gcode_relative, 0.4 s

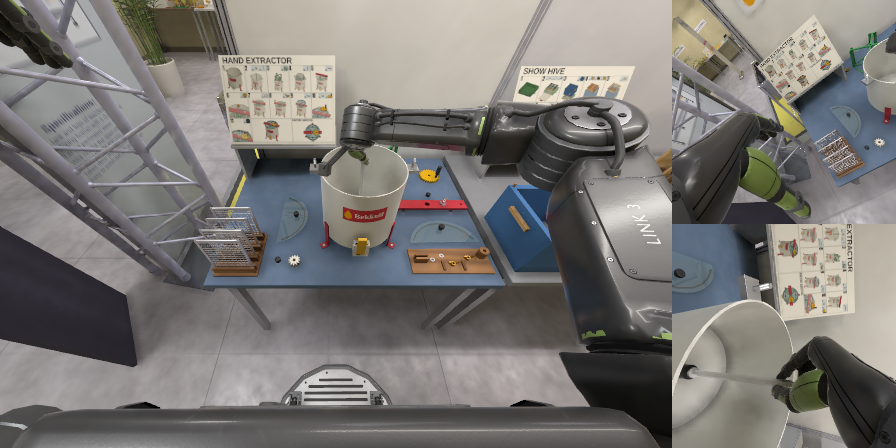R 643 -78 1029, 31 -51 -81, 86 51 1, 0, tips 17 38 124, 17 57 126, 7 45 63, -10 43 56, -22 42 51. L 396 362 1312, 0 0 -100, -100 0 0, 96, tips 15 12 123, 21 -106 124, 4 -106 125, -13 -107 122, -28 -104 102. Base. Camera 101 2 1397, 64 0 -77, 0 -100 0

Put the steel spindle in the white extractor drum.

T1 G91 G1 X0.6 Y0.0 Z-3.6 A0.0 B0.0 C0.0 S0.4
